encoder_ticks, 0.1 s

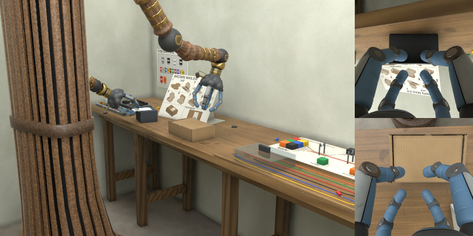R joints 6 32 -2 50 7 -103 -28, 660 -261 161, -35 14 -93, 87 42 -27, 56, tips 0 -38 179, 38 0 179, 0 38 178, -37 0 179. L joints -11 4 36 65 59 -51 -136, 684 272 83, 68 -45 -57, 5 82 -58, 45, tips 0 32 179, 32 0 179, 0 -32 179, -32 0 179. Torso joints 703. Base. Camera -1089 -1367 594, 78 58 -23, 59 -81 -1
2113,2415,2029,2613,2131,877,1729,56,0,-38,179,38,0,179,0,38,178,-37,0,179,1921,2095,2458,2789,2723,1463,496,45,0,32,179,32,0,179,0,-32,179,-32,0,179,703,0,0,2048

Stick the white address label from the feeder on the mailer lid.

2113,2416,2029,2613,2131,877,1729,56,0,-38,179,38,0,179,0,38,178,-37,0,179,1921,2093,2457,2793,2723,1462,499,45,0,32,179,32,0,179,0,-32,179,-32,0,179,703,0,0,2048
